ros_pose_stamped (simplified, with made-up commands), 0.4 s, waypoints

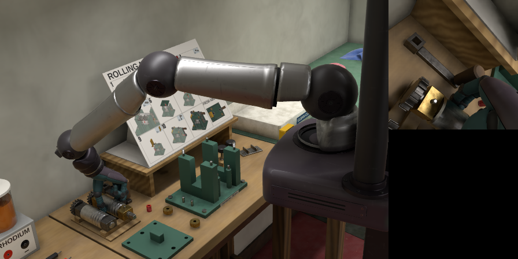R 639 74 30, -10 20 -97, -20 -96 -18, 31, tips 15 24 124, 23 70 125, 7 71 125, -10 42 57, -22 41 52. Camera -195 950 798, 48 -77 -42, -86 -50 -6
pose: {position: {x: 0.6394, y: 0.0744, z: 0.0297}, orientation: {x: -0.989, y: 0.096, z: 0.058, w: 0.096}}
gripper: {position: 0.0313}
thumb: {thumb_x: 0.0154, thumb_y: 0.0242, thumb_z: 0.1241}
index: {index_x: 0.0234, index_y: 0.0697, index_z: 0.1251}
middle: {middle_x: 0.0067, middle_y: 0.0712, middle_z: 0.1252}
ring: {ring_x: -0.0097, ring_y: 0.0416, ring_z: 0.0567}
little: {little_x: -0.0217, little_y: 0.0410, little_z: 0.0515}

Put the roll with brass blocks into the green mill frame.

pose: {position: {x: 0.6399, y: 0.0719, z: 0.0470}, orientation: {x: -0.989, y: 0.097, z: 0.057, w: 0.097}}
gripper: {position: 0.0162}
thumb: {thumb_x: 0.0192, thumb_y: 0.0601, thumb_z: 0.1096}
index: {index_x: 0.0219, index_y: 0.0508, index_z: 0.1193}
middle: {middle_x: 0.0053, middle_y: 0.0522, middle_z: 0.1177}
ring: {ring_x: -0.0107, ring_y: 0.0426, ring_z: 0.0557}
little: {little_x: -0.0214, little_y: 0.0412, little_z: 0.0513}
